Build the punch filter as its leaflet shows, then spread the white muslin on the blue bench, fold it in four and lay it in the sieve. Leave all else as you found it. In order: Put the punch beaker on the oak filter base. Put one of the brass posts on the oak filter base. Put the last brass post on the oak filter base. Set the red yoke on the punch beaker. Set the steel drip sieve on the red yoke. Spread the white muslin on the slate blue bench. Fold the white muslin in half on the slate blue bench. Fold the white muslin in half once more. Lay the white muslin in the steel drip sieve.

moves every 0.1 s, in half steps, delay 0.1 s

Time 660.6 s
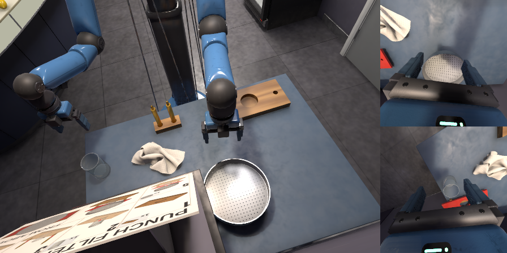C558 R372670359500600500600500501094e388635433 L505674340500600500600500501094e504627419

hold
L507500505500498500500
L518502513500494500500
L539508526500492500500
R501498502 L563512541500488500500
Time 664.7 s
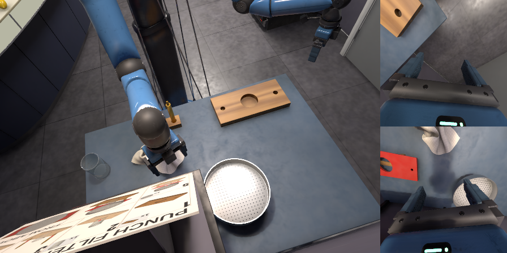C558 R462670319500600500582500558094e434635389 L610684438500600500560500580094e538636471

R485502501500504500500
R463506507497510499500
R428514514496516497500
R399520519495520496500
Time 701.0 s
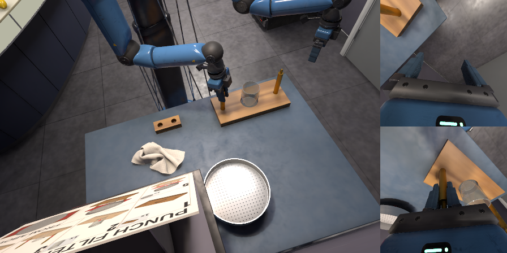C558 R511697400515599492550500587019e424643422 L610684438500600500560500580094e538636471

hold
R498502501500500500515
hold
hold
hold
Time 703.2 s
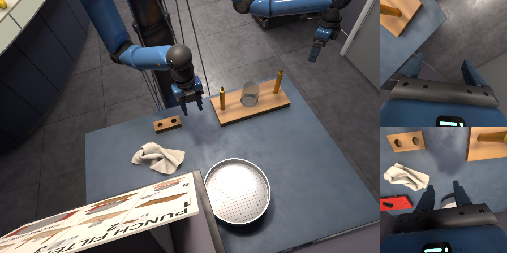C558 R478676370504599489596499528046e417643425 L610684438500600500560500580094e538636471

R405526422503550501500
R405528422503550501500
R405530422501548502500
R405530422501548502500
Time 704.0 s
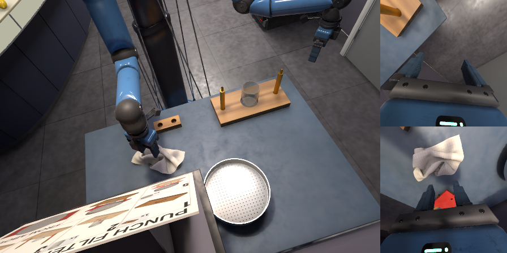C558 R437689336498600494589500455046e421643417 L610684438500600500560500580094e538636471

R406538428502548499500
R406540428502548499500
R405542429502550499500
R407544432502550499500
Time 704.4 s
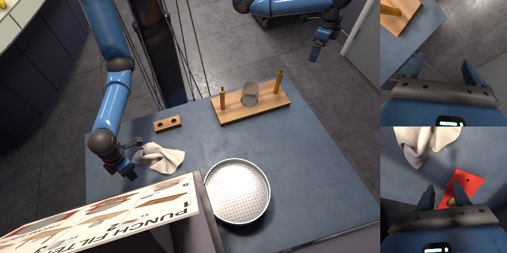C558 R416697320498600498568500426046e419640402 L610684438500600500560500580094e538636471

R412544438501550497500
R426540447499546498500
R451530465500536500500
R474518482500522500500
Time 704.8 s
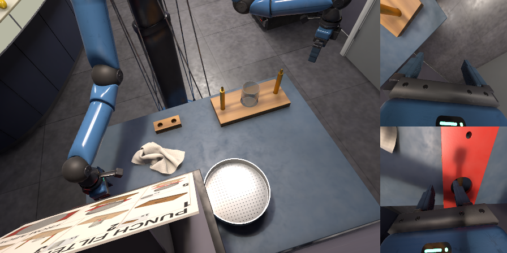C558 R398707307500600500536500407046e413634385 L610684438500600500560500580094e538636471

R490506494498510501500
hold
hold
R501500497500500500500
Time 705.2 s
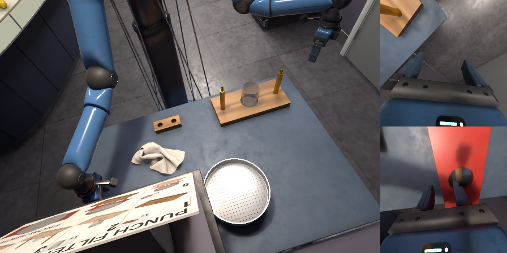C558 R394709305500600500526500404046e411632381 L610684438500600500560500580094e538636471

hold
hold
hold
R500512500499502498500
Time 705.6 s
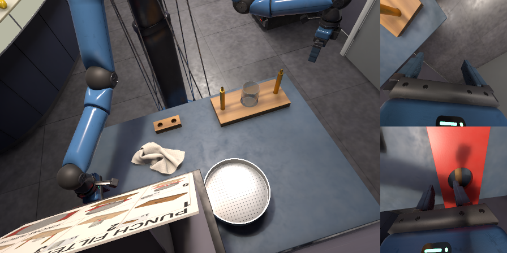C558 R395709305500600500526500403046e411632381 L610684438500600500560500580094e538636471

R501526497
R501540497
R501550497
R500544500
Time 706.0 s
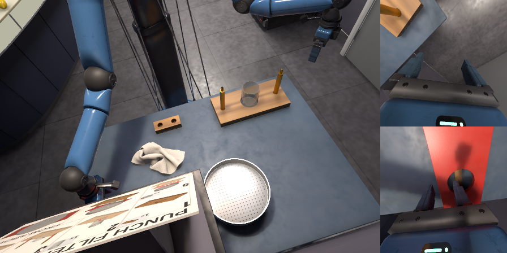C558 R395715304500600500525500403046e410631378 L610684438500600500560500580094e538636471

R500528500500502500500
R500512500
hold
hold
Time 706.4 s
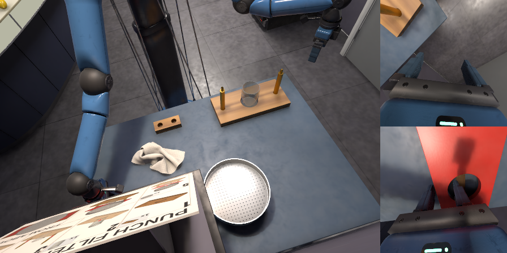C558 R395722304500600500524500403046e409628374 L610684438500600500560500580094e538636471

R499500503500500500466
hold
R500500500
hold
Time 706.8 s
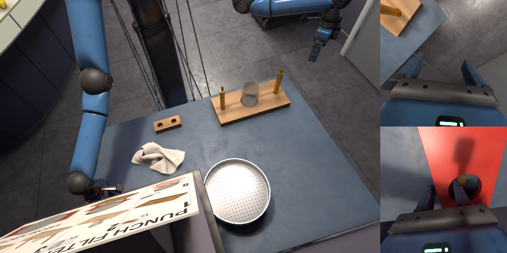C558 R395722304500600500524500403046e409628375 L610684438500600500560500580094e538636471

hold
hold
R500496500
R500486500
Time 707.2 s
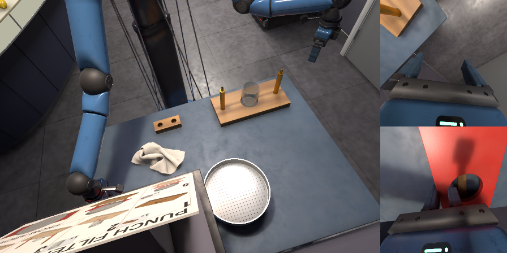C558 R395722304500600500524500403024e409628375 L610684438500600500560500580094e538636471

R500470500
R500448500
R500432500
R498442501
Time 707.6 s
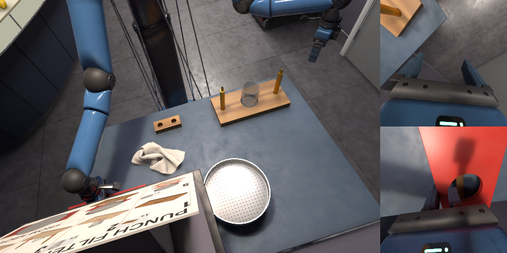C558 R395714304500600500524500403024e410630378 L610684438500600500560500580094e538636471

R498462501
R500480500
hold
hold
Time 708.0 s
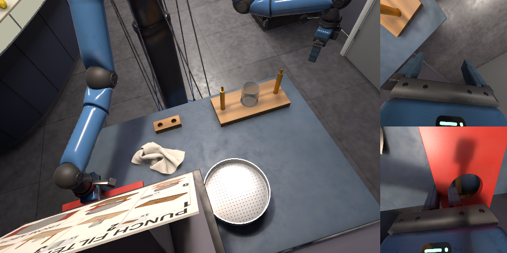C558 R395707304500600500524500403024e411632381 L610684438500600500560500580094e538636471

hold
R504482503497490499500
R513464507497480499500
R536446521494466501500
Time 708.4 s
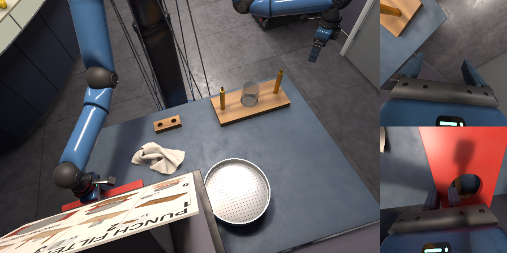C558 R395706304500600500527500404024e411632381 L610684438500600500560500580094e538636471

R563436536492452502500
R583440548490444503500
R594446556488442504500
R600454559488444504500
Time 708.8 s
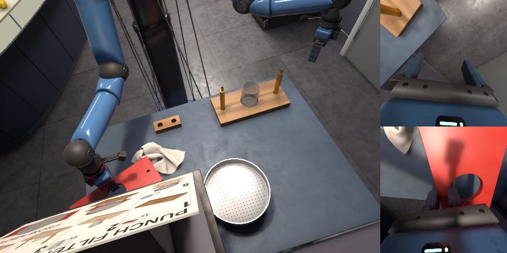C558 R410692313500600493562495422024e416638394 L610684438500600500560500580094e538636471

R602460558488446502500
R603464560489446501500
R603466560489448501500
R606468561488448499500
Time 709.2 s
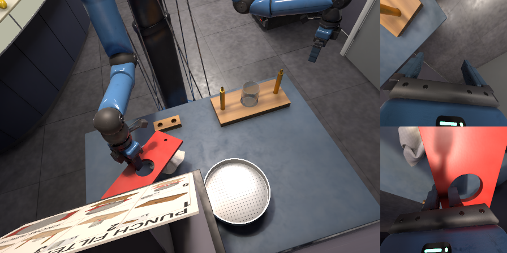C558 R432683326501599484589491455024e421642411 L610684438500600500560500580094e538636471

R607470563490448499500
R607472563493448499500
R607472563493448499500
R608474565493446499500
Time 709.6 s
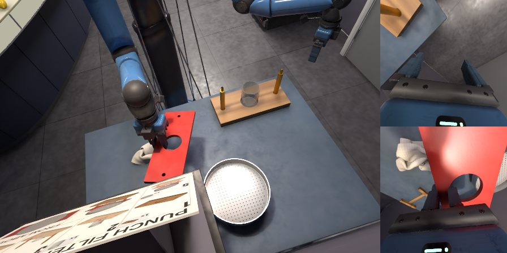C558 R455676339508597478599490493024e420643421 L610684438500600500560500580094e538636471

R609476566495446498500
R609476566496446497500
R609478566497446499500
R607480567498446501500
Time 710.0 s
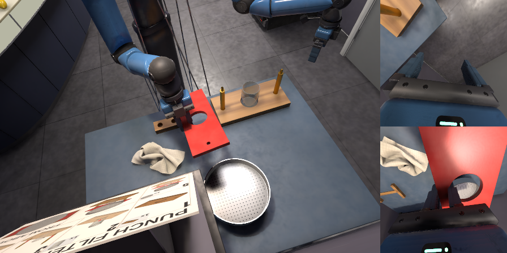C558 R478671354517596479594491534024e420643423 L610684438500600500560500580094e538636471

R608482569500444504500
R608482569498444505500
R608484569499442507500
R606486570500440509500
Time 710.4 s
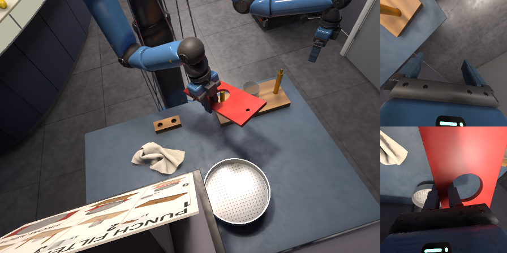C558 R502667369520597485572496570024e427642418 L610684438500600500560500580094e538636471

R604490571502440512500
R603496572501436515500
R603502572502434517500
R599514569503432519500
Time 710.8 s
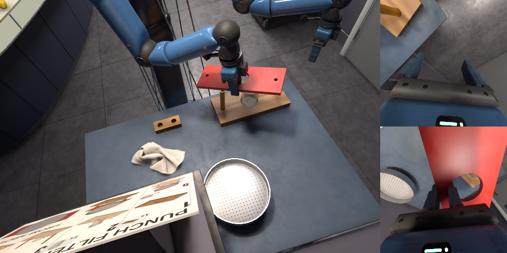C558 R524666384513599493531502595024e444639414 L610684438500600500560500580094e538636471

R589530563503430519500
R565548549501440515500
R542560532501454511500
R519552515503472505500
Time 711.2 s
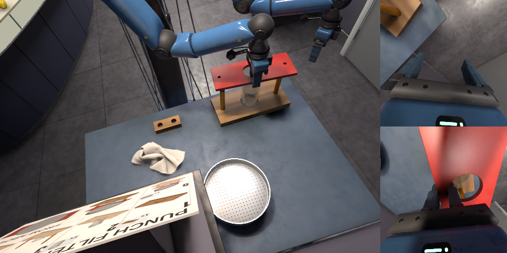C558 R541675397501600498484502599024e462632414 L610684438500600500560500580094e538636471

R506534503503486501500
R500516500
hold
hold
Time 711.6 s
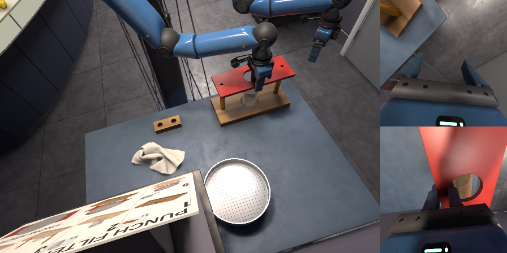C558 R542682398500600499475501597024e464631414 L610684438500600500560500580094e538636471

hold
hold
hold
hold
R500498500
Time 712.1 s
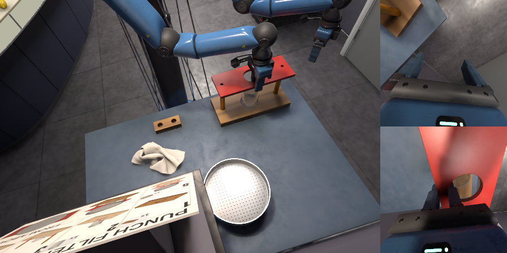C558 R542682398500600499475501597024e464631414 L610684438500600500560500580094e538636471

R503498501503500501500
R505500502504500503500
R503504501
R500508500
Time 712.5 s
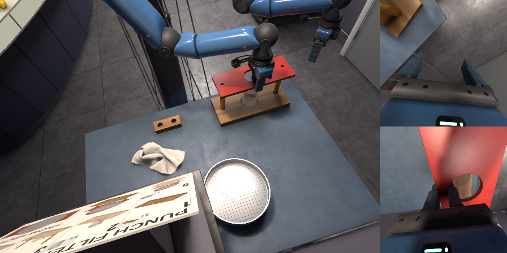C558 R543682398499600500475500597024e465630414 L610684438500600500560500580094e538636471

R498510501
R498510501
R500508500
R500508500
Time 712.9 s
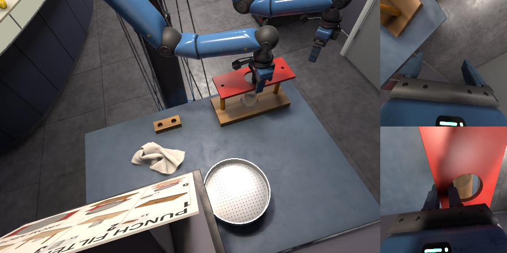C558 R543684398499600500475499597024e465630414 L610684438500600500560500580094e538636471

R500510500
R499510503
R499508503
R500508500
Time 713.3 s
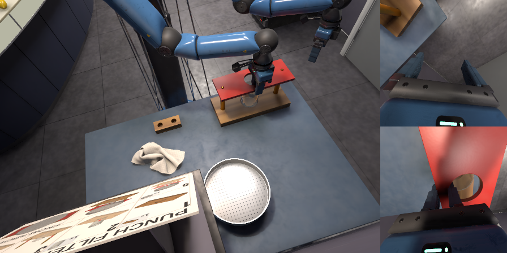C558 R543687398499600500475499597024e465630414 L610684438500600500560500580094e538636471

R500508500
hold
hold
hold
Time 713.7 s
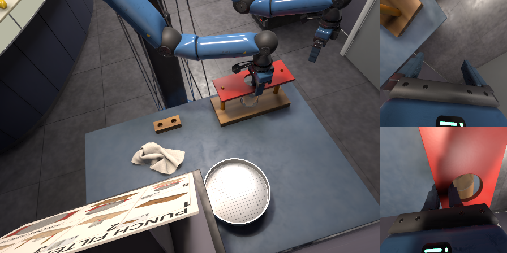C558 R543688398499600501475499597024e465630413 L610684438500600500560500580094e538636471

R500498500500500500500
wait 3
R500500500500500500516
hold
hold
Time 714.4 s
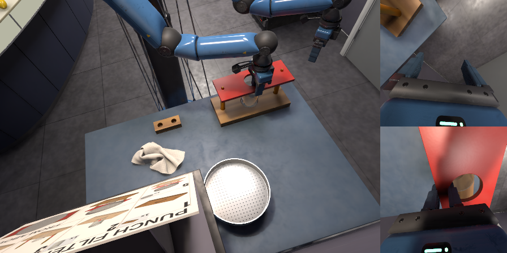C558 R543688398499600501475499597024e465630413 L610684438500600500560500580094e538636471

hold
hold
hold
R498496501
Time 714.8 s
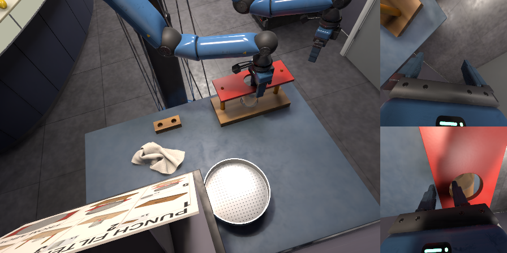C558 R543688398499600501475499597040e465630413 L610684438500600500560500580094e538636471

R498484501
R498472501500502500500
R497464495500506500500
R491464484501516497494
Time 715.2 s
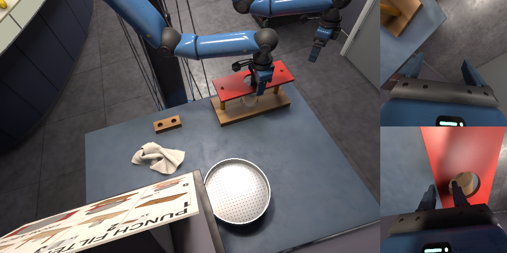C558 R543685398500600501475499597040e465630413 L610684438500600500560500580094e538636471

R475468454501532493500
R458474423501548488500
R447484402501556488500
R440490394499558489500
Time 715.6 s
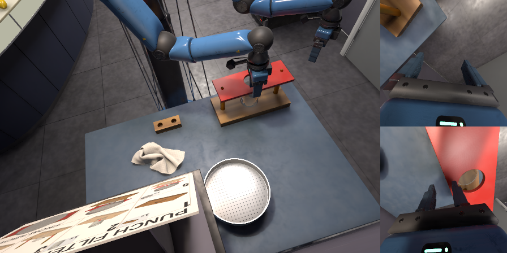C558 R538678388505600501498499600037e460633411 L610684438500600500560500580094e538636471

R439496392496558488500
R437504393493556488500
R436508394492554489500
R436512394493554490500
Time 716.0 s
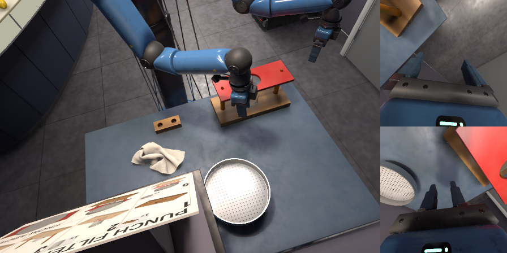C558 R525677364514599495541499591034e449636406 L610684438500600500560500580094e538636471

R436516394491554491500
R431522394491554491500
R431524394489554492500
R432528396487554493500
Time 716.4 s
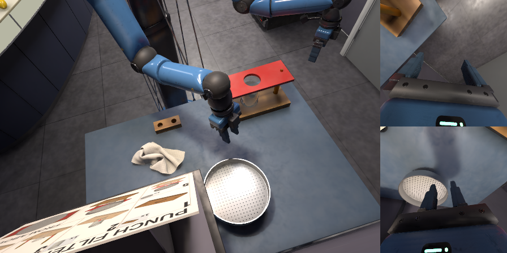C558 R512680344516597484571500571034e442638403 L610684438500600500560500580094e538636471

R431532398486554496500
R431534401486554496500
R433538406486554496500
R438540415486550499500
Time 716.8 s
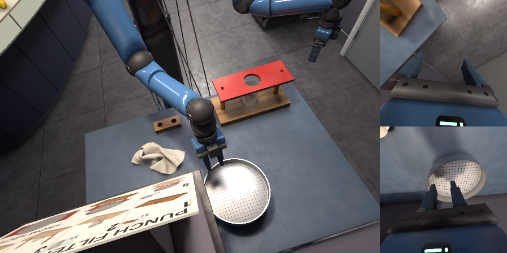C558 R495688319510594469595500532034e439637399 L610684438500600500560500580094e538636471

R455534442488538499500
R476522468491526500500
R491510487496514500500
hold
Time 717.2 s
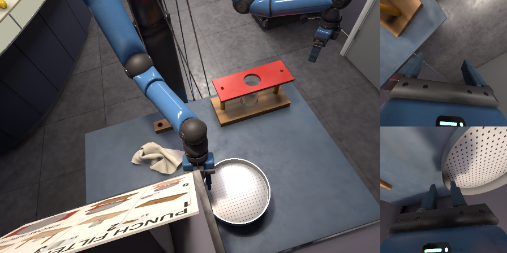C558 R485695305501592460600500502034e439636394 L610684438500600500560500580094e538636471

hold
hold
hold
R502512499
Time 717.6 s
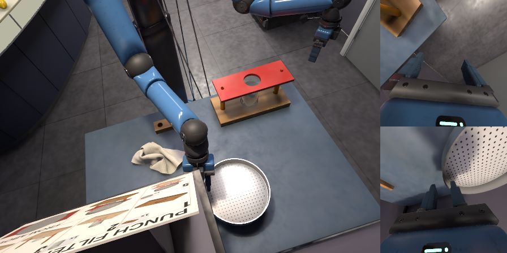C558 R485695305500591459600500500034e440636394 L610684438500600500560500580094e538636471

R504528498
R504542498
R504550498
R502542499
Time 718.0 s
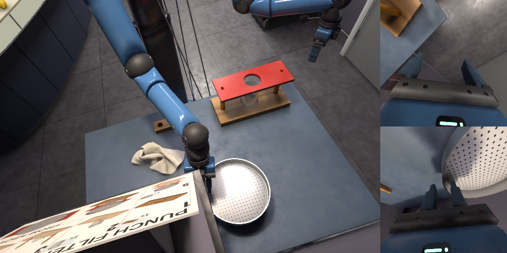C558 R485701304500591459600500500034e440635393 L610684438500600500560500580094e538636471

R500528500
R498512501
R498502501
hold
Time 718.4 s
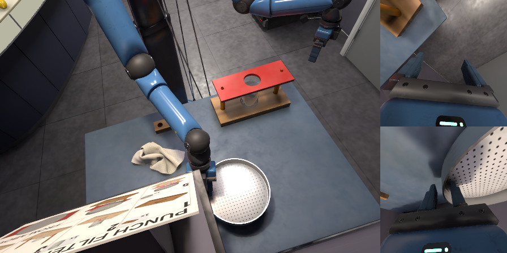C558 R486708304500591459600500500034e441635392 L610684438500600500560500580094e538636471

R500500500500500500466
hold
hold
hold
hold
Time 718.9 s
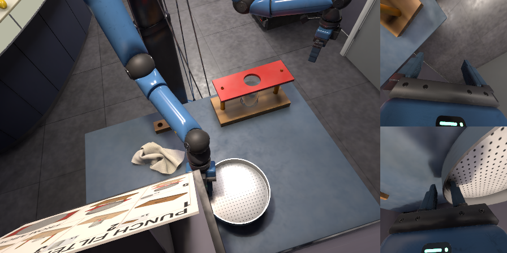C558 R486708304500591459600500500031e441635392 L610684438500600500560500580094e538636471

hold
hold
hold
R501496502
